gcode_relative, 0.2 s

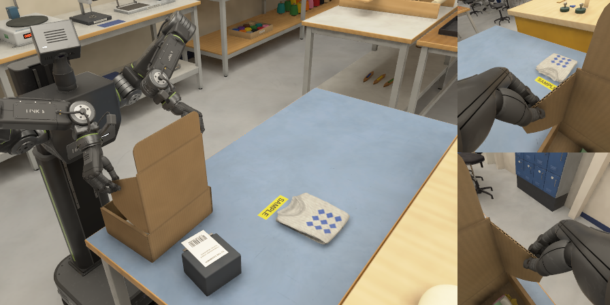R 509 -158 256, 42 35 -84, 49 -86 -11, 0, tips 13 36 104, 18 47 106, 4 47 105, -10 47 102, -23 44 92. L 506 133 256, 42 -34 -84, -49 -86 10, 0, tips 13 -32 105, 17 -43 106, 3 -43 104, -10 -42 102, -23 -40 92. Base. Camera 1283 -582 882, -56 62 -55, 76 65 -4

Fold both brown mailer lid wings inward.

T1 G91 G1 X-2.8 Y9.1 Z-0.8 A3.1 B1.5 C-2.2 S0.6
T1 M100 (index) -0.2 -1.2 -1.8
T2 G91 G1 X-1.7 Y-9.3 Z0.0 A-2.6 B1.1 C2.4 S0.0
